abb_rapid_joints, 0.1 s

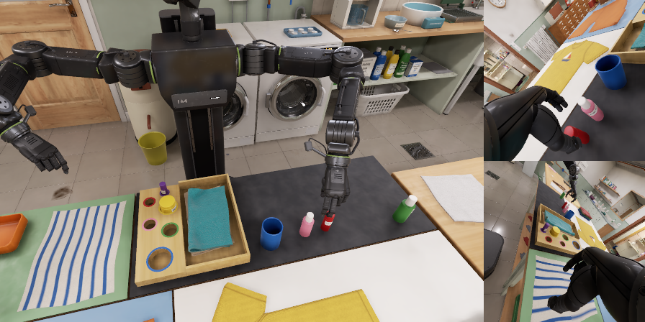R joints 76 111 -77 113 126 -67 -60, 332 -438 172, 0 0 -100, 57 82 0, 33, tips 13 8 104, 13 70 105, 6 37 62, -8 34 55, -18 33 50. L joints 103 62 -113 97 82 -42 22, 578 287 117, 0 -1 -100, -94 33 0, 54, tips 12 -6 104, 20 -73 105, 6 -73 105, -9 -34 56, -18 -33 50. Torso joints 669. Base. Camera 974 -54 715, -71 18 -69, 23 97 2
T_ROB_R: MoveAbsJ [75.8,110.6,-76.5,112.5,126.0,-66.9,-59.8], vmax, fine, tool0;
T_ROB_R: g_MoveTo 32.8;
T_ROB_R: Set_thumb [12.7,8.1,104.4];
T_ROB_R: Set_index [12.7,70.4,105.2];
T_ROB_R: Set_middle [5.6,36.7,62.4];
T_ROB_R: Set_ring [-8.5,34.1,55.3];
T_ROB_R: Set_little [-18.2,32.8,50.2];
T_ROB_L: MoveAbsJ [102.8,61.7,-113.5,97.4,81.6,-41.7,21.9], vmax, fine, tool0;
T_ROB_L: g_MoveTo 54.1;
T_ROB_L: Set_thumb [12.5,-6.0,104.4];
T_ROB_L: Set_index [20.1,-72.6,105.1];
T_ROB_L: Set_middle [5.6,-72.8,104.9];
T_ROB_L: Set_ring [-8.6,-33.5,55.6];
T_ROB_L: Set_little [-18.1,-32.8,50.3];
Set_torso [669.4];
Set_base [0.0,0.0,0.0];

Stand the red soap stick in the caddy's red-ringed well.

T_ROB_R: Set_thumb [12.8,7.5,104.5];
T_ROB_R: Set_index [12.7,70.7,105.3];
T_ROB_R: Set_middle [5.6,36.7,62.5];
T_ROB_R: Set_little [-17.9,32.8,50.3];
T_ROB_L: MoveAbsJ [101.1,61.4,-113.5,93.3,81.3,-40.8,21.8], vmax, fine, tool0;
T_ROB_L: g_MoveTo 54.4;
T_ROB_L: Set_thumb [12.8,-5.5,104.0];
T_ROB_L: Set_index [20.0,-72.1,105.0];
T_ROB_L: Set_middle [5.6,-72.4,105.1];
T_ROB_L: Set_ring [-8.7,-33.9,55.2];
T_ROB_L: Set_little [-17.8,-32.9,50.3];
